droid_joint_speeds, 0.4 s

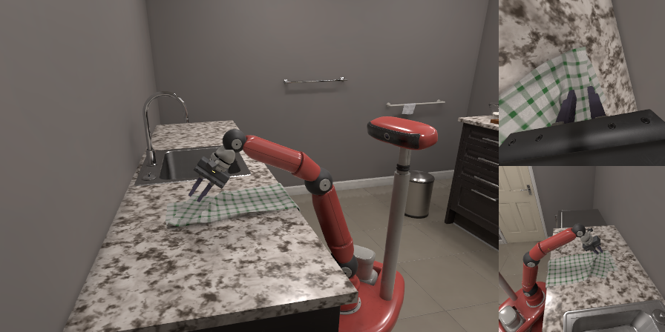R joints 61 12 22 55 -7 76 -75, 446 -387 982, 43 -44 -79, 41 -68 60, 22. Torso joints 182. Camera 1134 317 1415, -77 -54 -33, -57 82 -3

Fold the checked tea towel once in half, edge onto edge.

[0.05, -0.02, -0.20, -0.04, 0.08, 0.06, 0.93, 0.72, 0.000]
